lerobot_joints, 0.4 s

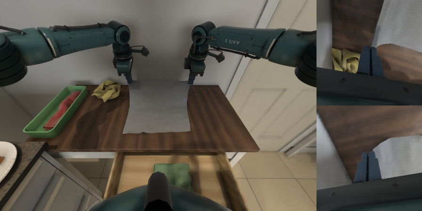R joints 105 22 -106 63 -81 78 -50, 623 -152 975, 20 -1 -98, -98 0 -20, 2. L joints 105 19 -106 63 99 -78 -48, 625 133 978, 22 1 -98, -98 0 -22, 2. Torso joints 345. Base. Head 0 42. Camera 113 0 1279, 74 0 -67, 0 -100 0
{"right_j1.pos": 104.5, "right_j2.pos": 21.5, "right_j3.pos": -106.0, "right_j4.pos": 62.8, "right_j5.pos": -80.7, "right_j6.pos": 78.5, "right_j7.pos": -49.9, "right_grip.pos": 2, "left_j1.pos": 104.8, "left_j2.pos": 19.4, "left_j3.pos": -105.9, "left_j4.pos": 62.7, "left_j5.pos": 98.6, "left_j6.pos": -77.7, "left_j7.pos": -47.7, "left_grip.pos": 2, "t1.pos": 344.5, "forward.pos": 0.0, "left.pos": 0.0, "turn_left.pos": 0.0, "pan.pos": 0.0, "tilt.pos": 41.9}

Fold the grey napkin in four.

{"right_j1.pos": 106.6, "right_j2.pos": 25.4, "right_j3.pos": -106.7, "right_j4.pos": 72.6, "right_j5.pos": -83.8, "right_j6.pos": 75.4, "right_j7.pos": -44.1, "right_grip.pos": 3, "left_j1.pos": 106.9, "left_j2.pos": 23.6, "left_j3.pos": -106.5, "left_j4.pos": 72.8, "left_j5.pos": 95.2, "left_j6.pos": -75.1, "left_j7.pos": -41.3, "left_grip.pos": 3, "t1.pos": 344.5, "forward.pos": 0.0, "left.pos": 0.0, "turn_left.pos": 0.0, "pan.pos": 0.0, "tilt.pos": 42.0}
